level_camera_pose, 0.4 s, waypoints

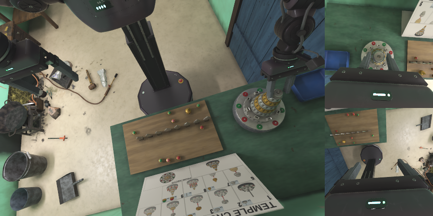R -357 322 198, 0 100 0, -97 0 -24, 110. L 289 561 224, 12 87 -48, -97 0 -23, 45. Base. Camera 778, -18 93 32, 98 19 0
R411580299500600500403500476110 L572640306512587452403500477045 B500500500

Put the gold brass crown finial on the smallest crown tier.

R411580300 L570629313512587453403500474045
